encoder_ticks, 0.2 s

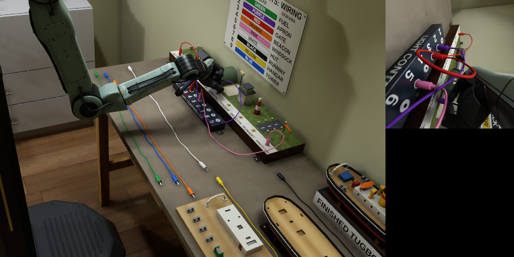R joints 7 8 105 34 -60 -100, 699 19 73, 76 -23 -61, 30 95 2, 0, tips 22 42 129, 25 67 132, 8 52 90, -13 49 80. Torso joints 614. Base. Camera -91 -1141 916, 41 69 -60, 89 -44 10
2124,2136,3241,2430,1362,912,0,22,42,129,25,67,132,8,52,90,-13,49,80,614,0,0,2048

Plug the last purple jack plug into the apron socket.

2124,2135,3237,2432,1367,909,0,23,49,125,26,60,127,8,52,87,-13,49,77,614,0,0,2048
